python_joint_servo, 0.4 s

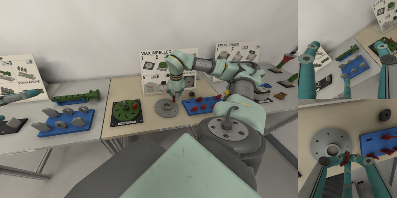R joints 66 84 -59 129 -144 137 -27, 310 -447 95, -8 -18 -98, -94 -32 13, 4, tips 0 -12 146, 7 5 145, -7 5 145. L joints 93 57 -58 140 -134 78 -59, 465 123 349, 73 -56 -40, -61 -79 0, 142, tips 0 82 147, 71 -41 147, -71 -41 147. Torso joints 302. Base. Head -40 46. Camera 87 -52 518, 54 -44 -72, -64 -77 0
right.servo_j([1.153, 1.458, -1.031, 2.245, -2.511, 2.389, -0.475])
right.gripper.move(0.004)
right.move_thumb(0.000, -0.012, 0.146)
right.move_index(0.007, 0.005, 0.145)
right.move_middle(-0.007, 0.005, 0.145)
left.servo_j([1.628, 1.003, -1.009, 2.445, -2.341, 1.360, -1.030])
left.gripper.move(0.142)
left.move_thumb(0.000, 0.082, 0.147)
left.move_index(0.071, -0.041, 0.147)
left.move_middle(-0.071, -0.041, 0.147)
torso.move(0.302)
base.move(0.000, 0.000, 0.000)
head.move(-0.690, 0.796)

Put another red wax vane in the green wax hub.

right.servo_j([1.235, 1.307, -1.054, 2.282, -2.303, 2.171, -0.911])
right.gripper.move(0.000)
right.move_thumb(0.000, -0.002, 0.141)
right.move_index(0.004, -0.002, 0.143)
right.move_middle(-0.004, -0.002, 0.142)
left.servo_j([1.627, 1.004, -1.009, 2.447, -2.342, 1.359, -1.030])
